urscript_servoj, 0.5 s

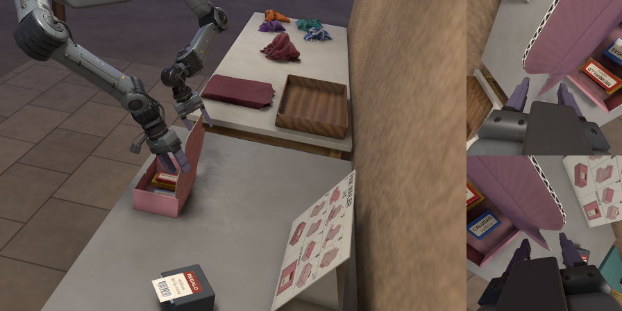R joints 70 29 -118 91 -19 -33 44, 516 -79 215, 48 25 -84, 87 -2 49, 60. L joints 28 40 -77 109 -30 -84 67, 384 174 215, 49 25 -83, -47 -73 -50, 59. Torso joints 686. Base. Camera 1333 -995 1013, -48 71 -51, 78 62 12
servoj([1.2187, 0.5008, -2.0647, 1.5919, -0.3381, -0.5808, 0.7599]) # right
rq_move(92) # right
servoj([0.4878, 0.6920, -1.3431, 1.9076, -0.5283, -1.4590, 1.1780]) # left
rq_move(94) # left
set_torso([0.686])
set_base([0.000, 0.000, 0.0000])

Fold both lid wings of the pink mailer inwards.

servoj([1.1155, 0.5541, -2.0104, 1.6058, -0.2691, -0.6155, 0.9346]) # right
rq_move(184) # right
servoj([0.5298, 0.6752, -1.5069, 1.8828, -0.3080, -1.4594, 1.3968]) # left
rq_move(184) # left
